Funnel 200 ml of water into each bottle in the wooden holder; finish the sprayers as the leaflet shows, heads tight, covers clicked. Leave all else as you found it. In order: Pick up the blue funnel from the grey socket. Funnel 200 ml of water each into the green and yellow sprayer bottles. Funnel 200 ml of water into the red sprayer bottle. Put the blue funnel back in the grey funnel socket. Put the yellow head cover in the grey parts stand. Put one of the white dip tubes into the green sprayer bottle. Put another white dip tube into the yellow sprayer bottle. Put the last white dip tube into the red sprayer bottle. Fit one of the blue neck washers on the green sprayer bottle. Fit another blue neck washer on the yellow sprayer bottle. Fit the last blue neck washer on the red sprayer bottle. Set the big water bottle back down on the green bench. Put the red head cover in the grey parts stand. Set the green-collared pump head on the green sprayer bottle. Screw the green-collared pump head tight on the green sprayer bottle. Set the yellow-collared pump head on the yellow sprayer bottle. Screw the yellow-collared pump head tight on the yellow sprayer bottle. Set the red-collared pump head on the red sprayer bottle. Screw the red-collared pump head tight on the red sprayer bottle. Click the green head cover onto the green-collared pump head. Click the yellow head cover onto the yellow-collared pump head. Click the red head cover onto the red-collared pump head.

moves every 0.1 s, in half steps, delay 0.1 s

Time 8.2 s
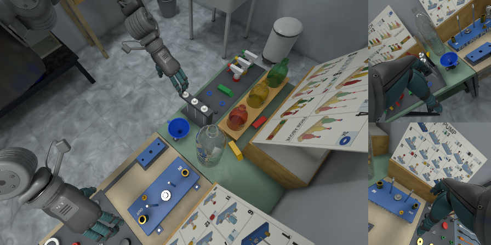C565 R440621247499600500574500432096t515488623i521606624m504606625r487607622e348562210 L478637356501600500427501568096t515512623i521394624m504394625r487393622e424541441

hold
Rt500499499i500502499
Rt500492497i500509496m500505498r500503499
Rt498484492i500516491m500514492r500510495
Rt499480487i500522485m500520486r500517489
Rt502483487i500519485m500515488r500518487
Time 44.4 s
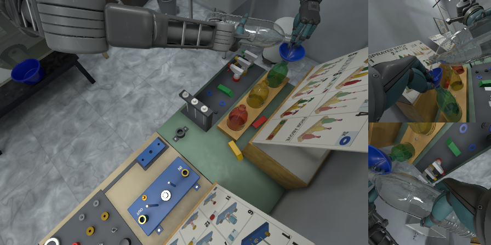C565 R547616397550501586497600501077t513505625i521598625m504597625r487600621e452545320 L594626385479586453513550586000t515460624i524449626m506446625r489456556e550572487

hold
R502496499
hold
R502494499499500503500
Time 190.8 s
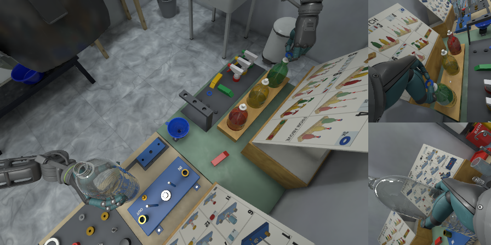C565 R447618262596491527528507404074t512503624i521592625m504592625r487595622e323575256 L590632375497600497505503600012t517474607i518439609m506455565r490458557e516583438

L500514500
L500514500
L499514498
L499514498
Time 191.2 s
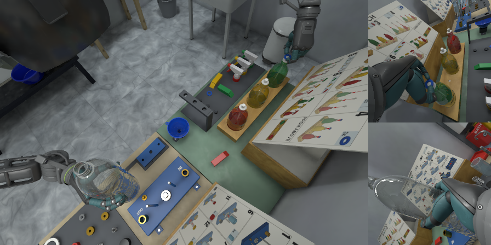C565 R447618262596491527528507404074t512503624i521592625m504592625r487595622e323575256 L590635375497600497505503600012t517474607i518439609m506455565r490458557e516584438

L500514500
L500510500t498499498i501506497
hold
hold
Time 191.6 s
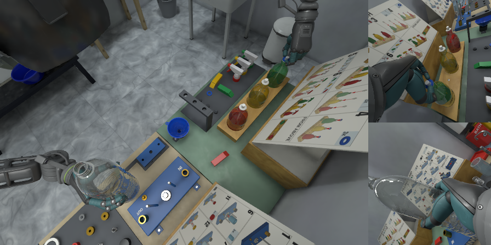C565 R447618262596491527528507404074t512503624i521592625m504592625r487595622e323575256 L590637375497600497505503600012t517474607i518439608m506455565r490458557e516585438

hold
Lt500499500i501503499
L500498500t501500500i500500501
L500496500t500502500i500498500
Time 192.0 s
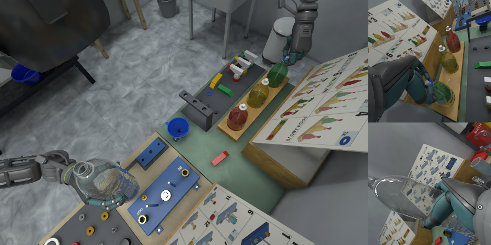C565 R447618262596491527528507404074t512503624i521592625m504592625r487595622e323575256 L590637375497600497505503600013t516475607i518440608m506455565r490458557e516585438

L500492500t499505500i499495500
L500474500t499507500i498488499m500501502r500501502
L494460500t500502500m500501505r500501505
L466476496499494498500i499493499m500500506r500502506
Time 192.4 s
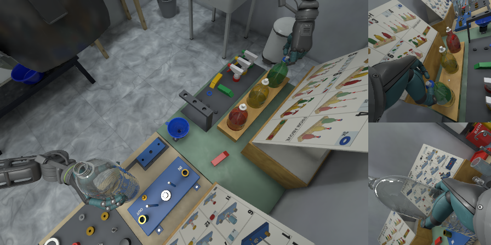C565 R447618262596491527528507404074t512503624i521592625m504592625r487595622e323575256 L590634375497600497505503600022t516480607i517432608m506456566r490458558e516583439

L432508492501486497500m500500506r500501505e475492589
L406538492502482499500m500500505r500501504e463484603
L397548489501480497500
L396552488501480497500
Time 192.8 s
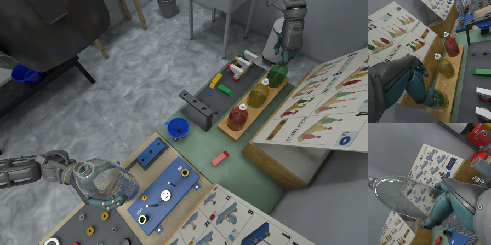C565 R447618262596491527528507404074t512503624i521592625m504592625r487595622e323575256 L576636373499600498495502600022t516479606i517427608m506456573r490460565e510580458

L394554488501480497500
L395554490499482498500
L397552489499482498500
Rr501497500 L397552489501480497500
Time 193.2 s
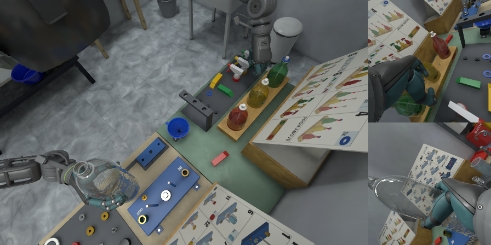C565 R447618262596491527528507404074t512503624i521592625m504592625r487595622e323575256 L555647371502600499481501598022t516479606i517427608m506456574r490460566e504575469

L397552489501480497500
L396552488501480497500
L397554489501480497500
L403556489501480497500
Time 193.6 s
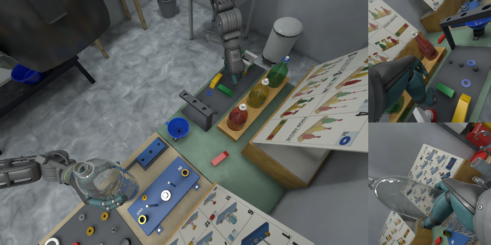C565 R447618262596491527528507404074t512503624i521592625m504592625r488595621e323575256 L534658369504600501468500595022t516479606i517427608m506456574r490460566e502575472

L414556489499482498500
L443554492499488498500
L473550496
L496532500
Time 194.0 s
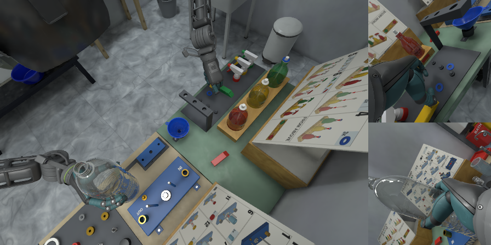C565 R447618262596491527528507404074t512503624i521592625m504592625r488595621e323575256 L518669367505600501458501591022t516479606i517427608m506456574r490460566e502581470

L500512500
hold
hold
L500502500
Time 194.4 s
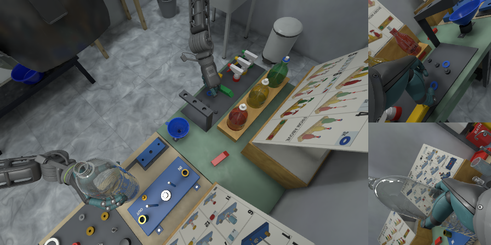C565 R447618262596491527528507404074t512503624i521592625m504592625r488595621e323575256 L518672367505600502458501591022t516479606i517427608m506456574r490460566e502582470

L500516500
L500530500503498501500
L499534498
L499524498500500500500
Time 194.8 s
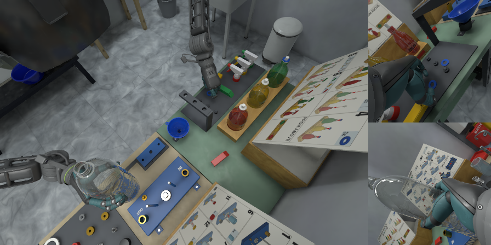C565 R447618262596491527528507404074t512503624i521592625m504592625r488595621e323575256 L518676368505600503457500590022t516479606i517427608m506456574r490460566e502585468

L500516500
L500510500
Rt503523500r499497500 L500508500
hold
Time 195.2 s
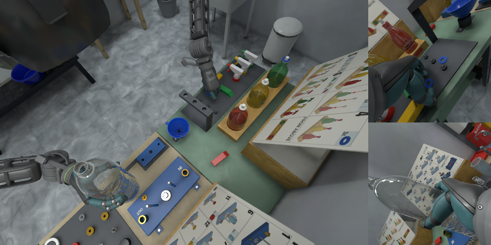C565 R447618262596491527528507404074t512503624i521592625m504592625r488595621e323575256 L518679367505600502458500591022t516479606i517428607m506456574r490460566e502586468

L499504503
Li500499502
Lt501500500
hold
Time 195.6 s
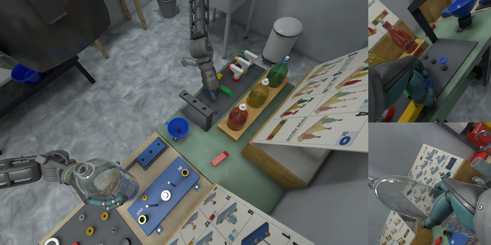C565 R447618262596491527528507404074t513503624i521592625m504592625r487594621e323575256 L518679367505600502458500591022t516479606i517428607m506456574r490460566e502586468

Lt501495500i500504501
hold
Li500504501
L497504503t500498500i500504501
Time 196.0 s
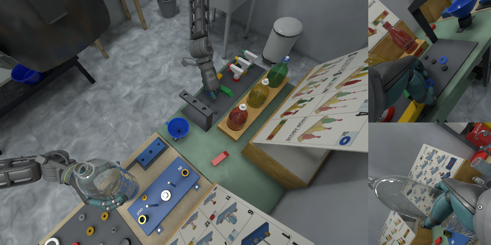C565 R447618262596491527528507404074t513503624i521592625m504592625r487594621e323575256 L518679367505600502458501591017t517476606i517431607m506456574r490460566e502586468

Lt500498500i501504501
Li500504501
Lt500497500i500505500
Lt500498500i500502500
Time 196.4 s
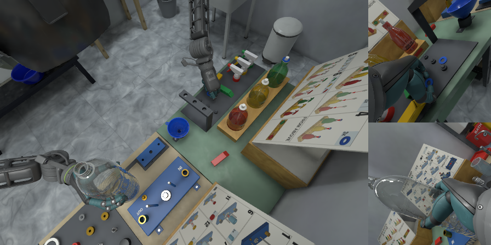C565 R447618262596491527528507404074t513503624i521592625m504592625r487594621e323575256 L518679367505600502458501591012t517473606i518435607m506456574r490460566e502586468

L499502503t500499499
Lt500497498i500503498m500500497r500500497
hold
Lt500496499i501505499m500500497r500500497
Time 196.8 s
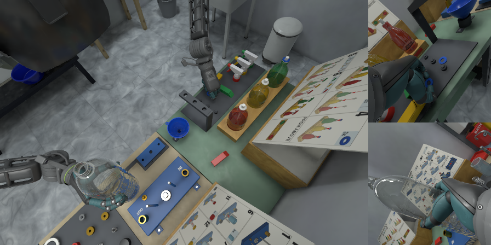C565 R447618262596491527528507404074t513503624i521592625m504592625r487594621e323575256 L518679367505600502458500591012t517472606i518435607m506456572r490460564e502586468

Lt500497499m500500497r500500497
Lm500500497
Lm500500497r500500497
L500500500
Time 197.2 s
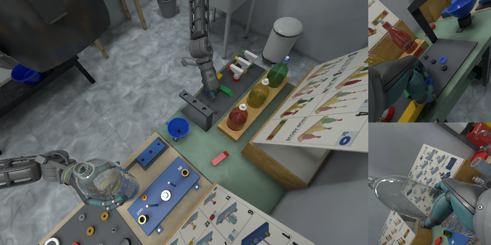C565 R447618262596491527528507404074t513503624i521592625m504592625r487594621e323575256 L518678367505600502458500591011t518472607i518435608m506456569r490460561e502586468

Rt501524499r501497501 L500492500m500500497r500499498
L502482499
L501466497
Rr500498500 L503450497m500499499r500499499
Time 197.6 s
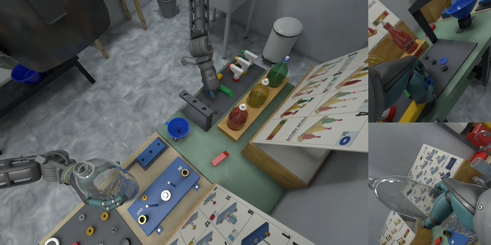C565 R447618262596491527528507404074t512503624i521592625m504592625r488595622e323575256 L518676367505600502458500591011t518472607i518436608m506456565r490459559e502584469

L515434494500504500500
L533422491500510500500t500496499i500504499r500499499
L552418484500516500500i500502499r500499499
L567420478500520500500t500499501i500502501m500501508r500501507
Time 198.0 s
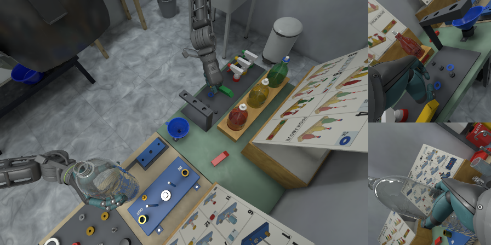C565 R447618262596491527528507404074t512503624i521592625m504592625r488595622e323575256 L521665366505600502460500592006t518469605i518440607m506455565r490458558e502579470

L551448482500516500500t500497501i500503501m500501510r500502509
L522478491t500496501
Rt503523499 Li501504500
Lt500496500i501505500
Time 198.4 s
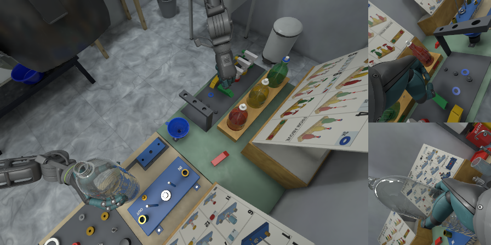C565 R447618262596491527528507404074t512503624i521592625m504592625r488595622e323575256 L530653363505600502470500595000t518465607i519443608m506457574r490460566e503576470

hold
R502496499 Lt500497500i500504500
L500500500i500502500
Lt500496500
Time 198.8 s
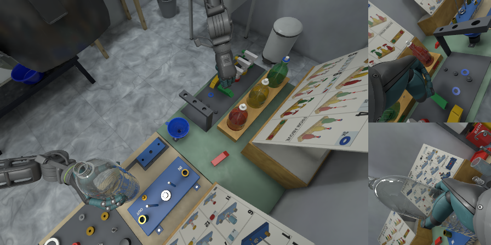C565 R447618262596491527528507404074t512503624i521592625m504592625r488595622e323575256 L530653363505600502470500595000t518462607i519448608m506456575r490460566e503576470

Lt500495500
Lt500498499i500502499m500500499r500500499
L497504499t500499498i500503498
L486516501499498503500t500504499i500497499
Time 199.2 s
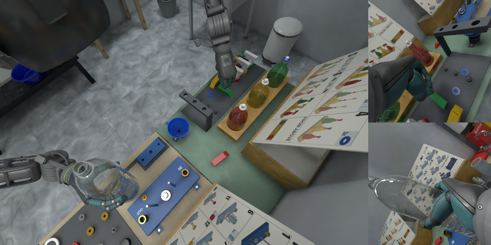C565 R447618262596491527528507404074t512503624i521592625m504592625r488595622e323575256 L530653363505600502470500595000t517460607i519448608m506456574r490460566e503577470

L472532505498496505500t499512501i498486500
L462544507498494505500t499516501i497480500m500500501r500500501
L459550505498492505500t500514500i498483500
L464552506t500509500
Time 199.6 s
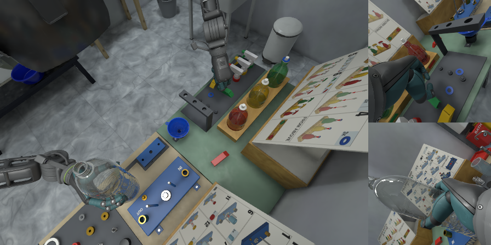C565 R447618262596491527528507404074t512503624i521592625m504592625r488595622e323575256 L524660364502600501467500594013t517473608i517433608m506456574r490460566e502578470

L474552504499496503500t500504499
L486548501
L494540500498498501500
L497522499
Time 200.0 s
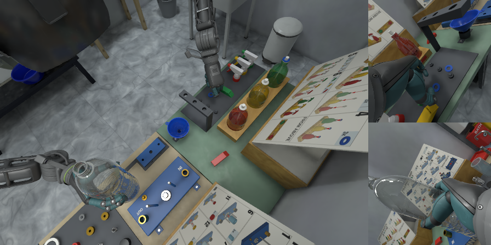C565 R447618262596491527528507404074t512503624i521592625m504592625r488595622e323575256 L520670365501600500464500593022t517478606i517427607m506456575r490460566e502583469

hold
hold
hold
hold
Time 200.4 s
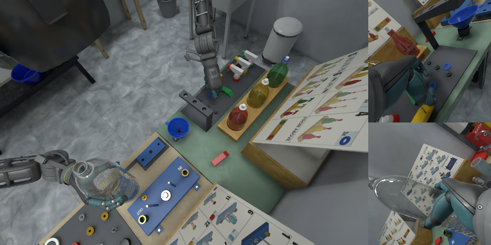C565 R447618262596491527528507404074t512503624i521592625m504592625r488595622e323575256 L519672365501600500464501593022t517478606i517427607m506456575r490460566e502583468

L500504500
L503518501501500502500
L501532502
Rt504523500r499497500 L500532500
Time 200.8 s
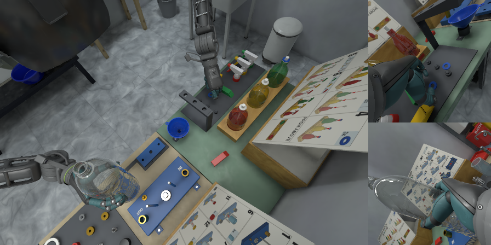C565 R447618262596491527528507404074t512503624i521592625m504592625r488595622e323575256 L520675365500600500464500593022t517478606i517427607m506456575r490460566e502585468

L499524498
L502514499
L500508500
Rt502524499
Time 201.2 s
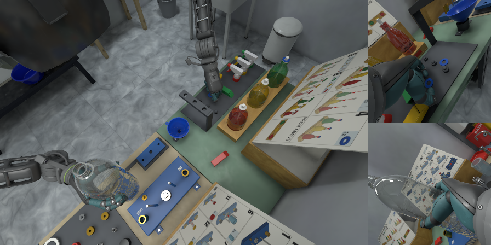C565 R447618262596491527528507404074t513503624i521592625m504592625r487594622e323575256 L520679365500600500464500593022t517479606i517428607m506456575r490460566e502587467

hold
hold
Lt500495500i500504501
L500502500
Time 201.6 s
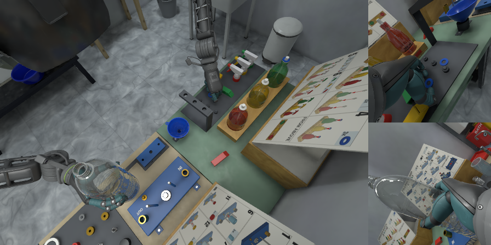C565 R447618262596491527528507404074t513503624i521592625m504592625r487594622e323575256 L520679365500600500464500593022t517479606i517428607m506456575r490460566e502587467

Rt501523499r500497500 Li500504501
Li500504501
L499502503i500504501
Lt501499500i501504500
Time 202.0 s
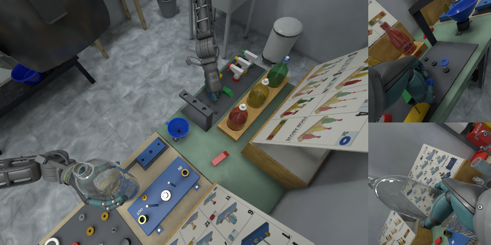C565 R447618262596491527528507404074t513503624i521592625m504592625r487594621e323575256 L520679365500600500464500593015t517474606i517432607m506456575r490460566e502587467

Lt501497500i501505500
Lt501496500
Li500504501
Lt500499499i500501499m500500499r500500499
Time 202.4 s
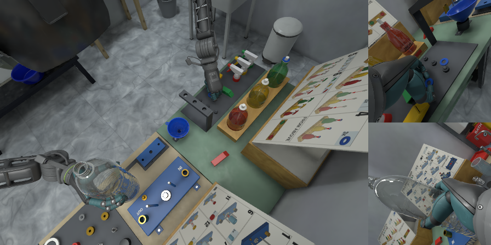C565 R447618262596491527528507404074t512503624i521592625m504592625r487594621e323575256 L520679365500600500464500593011t517472607i518437607m506456575r490460566e502587467

Lt500497498i500503498m500500497r500500497
L500502500
Lt500496499i500505499m500500497r500500497
Li501505499m500500497r500500497
